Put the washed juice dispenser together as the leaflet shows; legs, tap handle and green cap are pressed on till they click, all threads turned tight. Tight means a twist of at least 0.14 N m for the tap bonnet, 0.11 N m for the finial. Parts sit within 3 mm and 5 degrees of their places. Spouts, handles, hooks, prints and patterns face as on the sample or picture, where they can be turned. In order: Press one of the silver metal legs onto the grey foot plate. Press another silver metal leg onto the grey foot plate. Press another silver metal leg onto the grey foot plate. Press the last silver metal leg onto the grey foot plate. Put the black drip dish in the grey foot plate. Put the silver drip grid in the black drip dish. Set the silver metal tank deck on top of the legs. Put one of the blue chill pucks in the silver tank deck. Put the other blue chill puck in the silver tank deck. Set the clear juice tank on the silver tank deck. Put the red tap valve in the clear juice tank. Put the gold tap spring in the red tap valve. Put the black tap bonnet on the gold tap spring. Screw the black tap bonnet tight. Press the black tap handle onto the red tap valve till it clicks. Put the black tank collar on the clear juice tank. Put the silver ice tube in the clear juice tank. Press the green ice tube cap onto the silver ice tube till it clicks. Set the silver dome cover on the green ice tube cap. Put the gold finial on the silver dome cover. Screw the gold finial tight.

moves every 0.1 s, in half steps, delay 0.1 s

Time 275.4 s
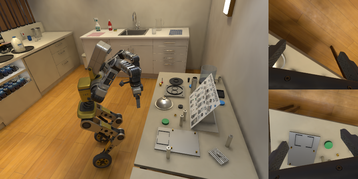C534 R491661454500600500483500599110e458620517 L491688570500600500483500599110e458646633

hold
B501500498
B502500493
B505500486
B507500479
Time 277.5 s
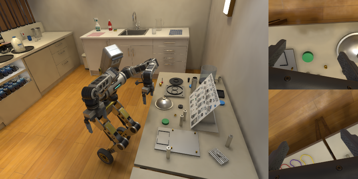C534 R433661406500600500554500584110e453620476 L512688491500600500554500584110e528646564

B529498417
B528498418
B528498420
B527498422
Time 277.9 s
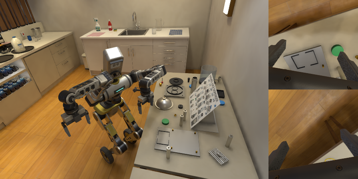C534 R408661401500600500573500568110e444620463 L505688463500600500574500568110e539646529

B526498425
B525498428
B524498432
B523498436
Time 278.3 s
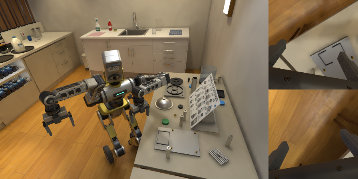C534 R384661402500600500587500549110e434620454 L493688440500600500587500549110e541646496

B521499440
B519499445
R502498500 B517499451
B515500457
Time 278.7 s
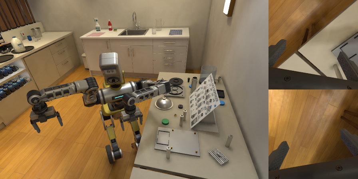C534 R366661406500600500594500533110e424620449 L480688424500600500594500533110e538646470

L502500500 B513500462
L502500502 B510500469
B508500476
R500500500 B506500482
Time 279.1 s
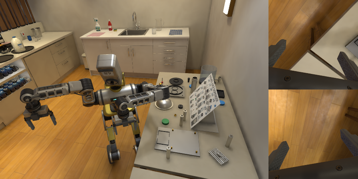C534 R356661410500600500597500523110e417620446 L471688416500600500597500523110e533646454

R502500498 L502500500 B504500489
hold
hold
hold
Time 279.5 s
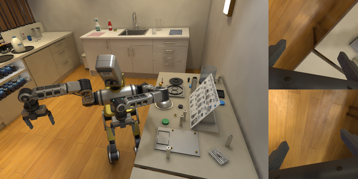C534 R353661411500600500598500520110e415620446 L469688415500600500598500520110e531646449

hold
hold
E508501
E531503
E563505
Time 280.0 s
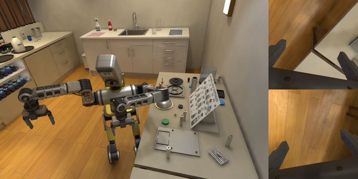C534 R354661411500600500598500520110e415620446 L469688415500600500598500520110e531646449

E596508
E618510
E624510
E613509
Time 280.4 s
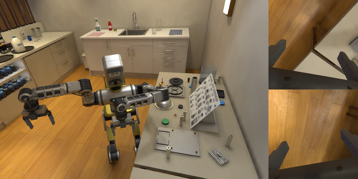C534 R354661411500600500598500520110e415620446 L469688415500600500598500520110e531646449

E587507
E552505
hold
hold
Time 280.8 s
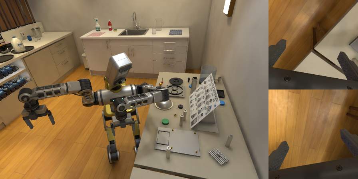C534 R354661411500600500598500520110e415620446 L469688415500600500598500520110e531646449

hold
hold
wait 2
R504496498 L510500498500498500460
R511492496500498500500 L521500497500496500460
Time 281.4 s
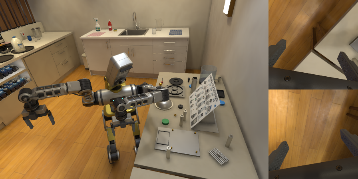C534 R354661411500600500598500520110e415620446 L469688415500600500598500520110e531646449

R519482492500494500500 L540502492500490500460
R524474489500490500500 L558504486500482500477
R526474488500490500500 L578506481500470500500
R522476489500490500500 L592508480500458500500
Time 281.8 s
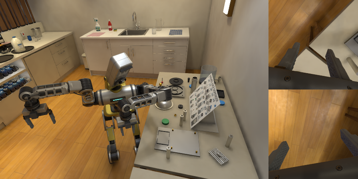C534 R357657410500600500597500524110e417620447 L477689413500600500596500528048e537647452

R516484493 L599510480500450500500
R511492496 L600510479500446500500
R505496497500498500500 L599510477500442500500e543504533
L599512477501442498500
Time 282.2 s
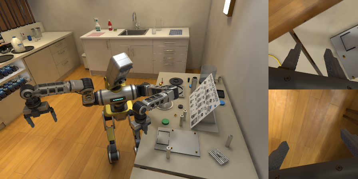C534 R361654408500600500596500528110e418620447 L499691408499600500580501560049e549650458

L599512477501444498500
L599516477500446500500
L592518480498454499500
L582522482498462499500
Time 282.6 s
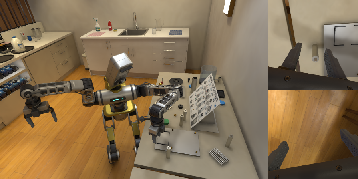C534 R361653408500600500596500529110e418620447 L520694403499600500547500588049e557652464

L563528487500474500500
L543530491500484500500
L522524495498490499500
L508518496
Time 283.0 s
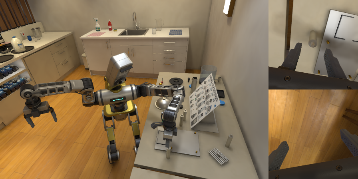C534 R361653408500600500596500529110e418620447 L535699400499600500527500596049e561656467

L501510498501498498500
hold
L500500500500500500500
hold
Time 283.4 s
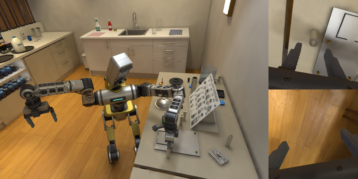C534 R361653408500600500596500529110e418620447 L536702400500600500524500597049e561657466

hold
L499506502
L499516502
L499532502
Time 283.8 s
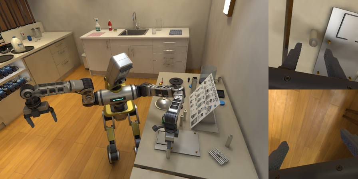C534 R361653408500600500596500529110e418620447 L536702400500600500525500597049e561657467

L497546500e506512502
L500552500
L500552500
L500550500
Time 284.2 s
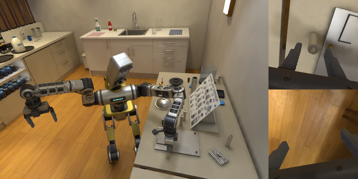C534 R361653408500600500596500529110e418619447 L536711400500600500525500597049e563660467

L500544500
L500530500
L500518500
hold
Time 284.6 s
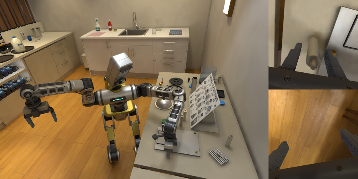C534 R361653408500600500596500529110e418619447 L536721400500600500525500597049e563664466

L500502500
L500500500500500500460
L500500500500500500460
L500500500500500500460
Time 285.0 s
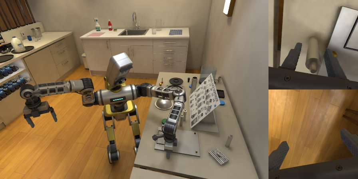C534 R361653408500600500596500529110e418619447 L536722400500600500524500597047e564664466

L500500500500500500477
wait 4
L500490500
L500476500
L503458503
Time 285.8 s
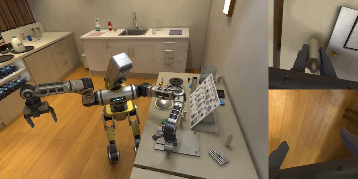C534 R361653408500600500596500529110e418619447 L536721400500600500524500597023e563664466

L512446510
L542452527
L568466546
R502500501 L584480556e541496570
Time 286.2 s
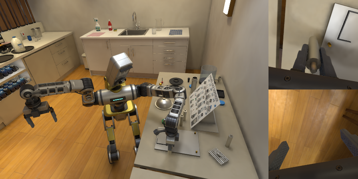C534 R361653408500600500596500529110e418619447 L540711403500600500525500597023e565661470

L588490559
L588496560
L590500558
L588500557
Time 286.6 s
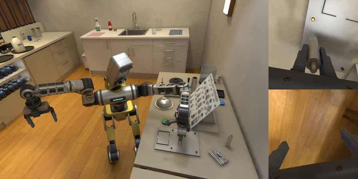C534 R361653408500600500596500529110e418619447 L559708416500600500524500597023e574662486

L587500558
L584500556
L577500551
L562502541
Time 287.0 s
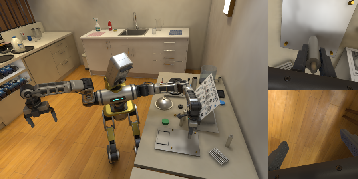C534 R361653408500600500596500529110e418619447 L578709428500600500525500597023e579666499

L549502532
L531500523
L518500512
L509498505
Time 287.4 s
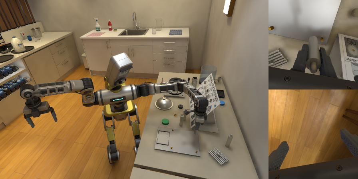C534 R361653408500600500596500529110e418619447 L589709436500600500525500597023e580669506

hold
L500500500
hold
hold
L501502508
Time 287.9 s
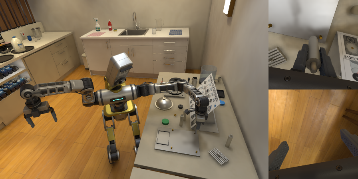C534 R361653408500600500596500529110e418619447 L590709436500600500525500597023e580669506

L502504517
L504512524
L504520527
L503522518
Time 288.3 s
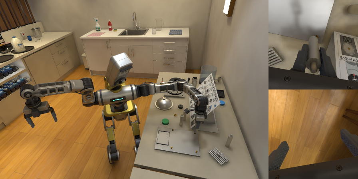C534 R361653408500600500596500529110e418619447 L591711440500600500524500597023e580670509

L501520508
L500520503
L500520500
L500518500
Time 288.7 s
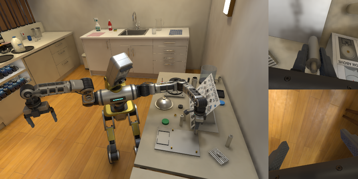C534 R361653408500600500596500529110e418619447 L591716442500600500525500597023e581672513

L500518500
L500518500
L500518500
L500524500
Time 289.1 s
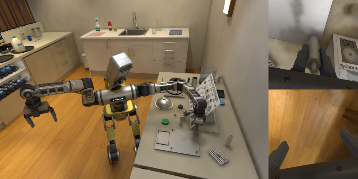C534 R361653408500600500596500529110e418619447 L591718442501600500525500597023e581673513

L501526498
L500528500
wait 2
L500520500
L500512500
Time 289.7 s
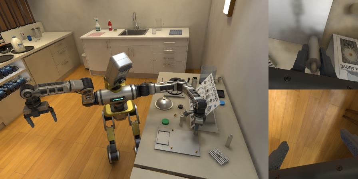C534 R361654408500600500596500529110e418619447 L591718442501600500524500597023e581673513

L500506500
L500502500500500500519
L500500500
hold
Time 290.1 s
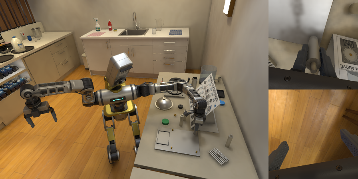C534 R361653408500600500596500529110e418620447 L591718442501600500524500597038e581673513

hold
L500498500
L500490500
L500478500
L498458499
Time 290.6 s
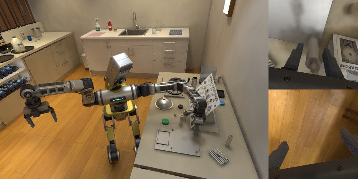C534 R361653408500600500596500529110e418619447 L591718442500600500524500597042e581673513

L501440498
L501428498e497474485
L507426495498500496500
L536436475496500483500
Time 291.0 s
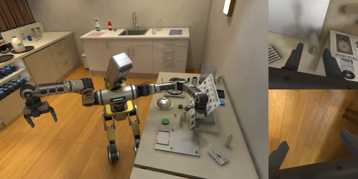C534 R361653408500600500596500529110e418619447 L591705442500600500524500597042e580670511

L568456452493500468500
L586478436490500456500
L594496432489500450506
L593508437488500451500
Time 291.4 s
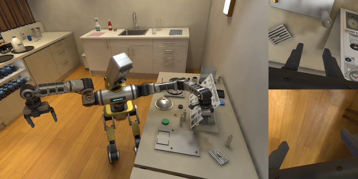C534 R361653408500600500596500529110e418619447 L604695433521598494524500597042e579664503

L585514443487502456500
L568520458491502467500
L553526471495500478500
L532524483496500486500
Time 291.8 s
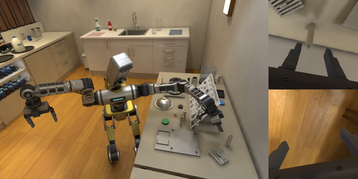C534 R361653408500600500596500529110e418619447 L622697421550586487525500597048e578664497

L518518491
hold
hold
L500500500498500499500
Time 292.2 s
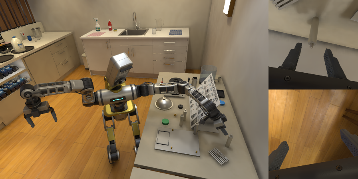C534 R361653408500600500596500529110e418619447 L627701419555582486525500597048e578665495

hold
hold
L506508499
L513518497
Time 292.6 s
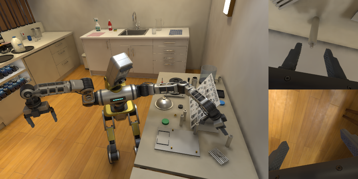C534 R361653408500600500596500529110e418619447 L627701419555582486525501597048e578666496

L522534492
L529544490
L533548491
L534548489
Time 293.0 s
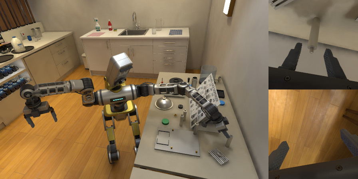C534 R361653408500600500596500529110e418619447 L631708417555582486524500597048e578667493

L533546491
L529542493
L522530495
L512518495
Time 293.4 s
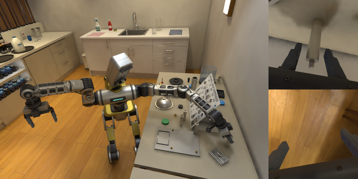C534 R361653408500600500596500529110e418619447 L638718415555582486524500597048e576671488

L504508498
hold
L502500501501500498500
L500500500501500498460
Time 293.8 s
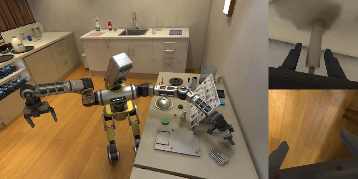C534 R361653408500600500596500529110e418619447 L640720415555582485525501597048e576672487

L500500500500500500460
L500500500500500500463
hold
hold
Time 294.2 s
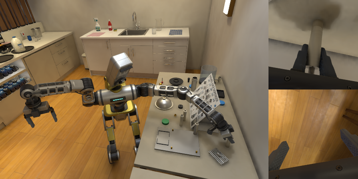C534 R361653408500600500596500529110e418620447 L640720415556582486525500597023e576672487

hold
L500500500
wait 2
L500490500
L500476500500502500500
L493456499500506500500
L478442498500512500500
